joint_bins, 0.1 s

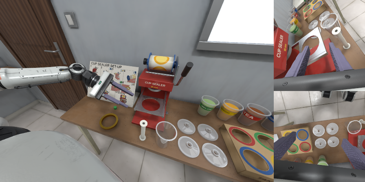R joints 155 26 -125 81 -36 102 -138, 404 -174 436, 0 0 -100, 0 100 0, 128. L joints 57 102 -65 119 -31 48 -107, 395 273 212, 36 -78 -51, -88 -11 -46, 54. Torso joints 298. Base. Head 34 37. Camera 141 49 521, 66 45 -60, 56 -83 0

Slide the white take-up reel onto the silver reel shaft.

128 128 128 128 128 128 128 255 121 129 127 138 122 119 143 108 128 128 128 128 128 128
